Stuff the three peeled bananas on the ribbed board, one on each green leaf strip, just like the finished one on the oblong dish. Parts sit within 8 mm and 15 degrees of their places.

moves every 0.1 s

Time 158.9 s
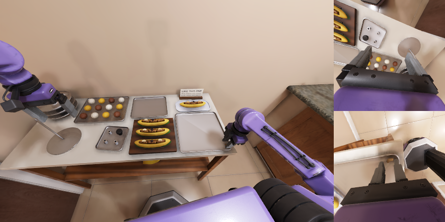C549 R578647316500600500505500400027e624606247 L396589318500600500402500479094e411512238

hold
R501504499
R501508499500500499500
R501511499
R501511500
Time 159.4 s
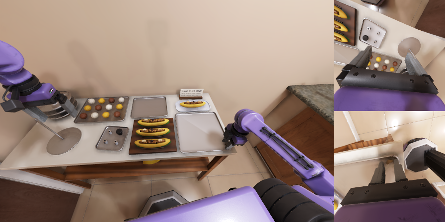C549 R578648316500600500505500400027e623607246 L396589318500600500402500479094e411512238

R501508499
hold
hold
R500500499
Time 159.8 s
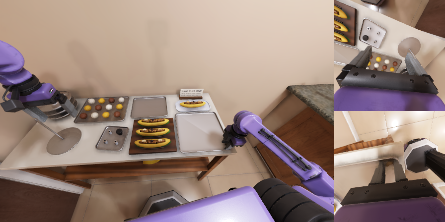C549 R578651316501600500505500400027e623608246 L396589318500600500402500479094e411512238

hold
hold
R499500500500500501491
hold
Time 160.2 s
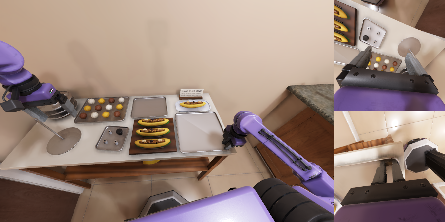C549 R578651316500600500505500400020e623608246 L396589318500600500402500479094e411512238

hold
hold
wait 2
R500492499
R498483500
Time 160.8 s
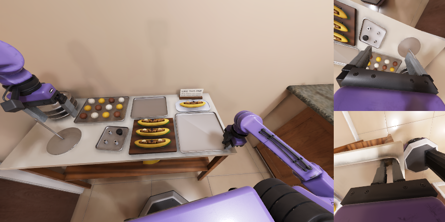C549 R578650316500600500505500400020e623608245 L396589318500600500402500479094e411512238

R491469503500497500500e507483516
R481459507500493500500
R463457514500485500500
R447462519500479500500
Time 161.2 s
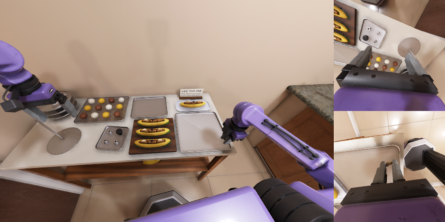C549 R571638318500600500515500401020e625600253 L396588318500600500402500479094e411512238

R436475522500475500500
R431487525500473500500e476388578
R427495527501472500500e455394577
R423499528501470501500e440417574
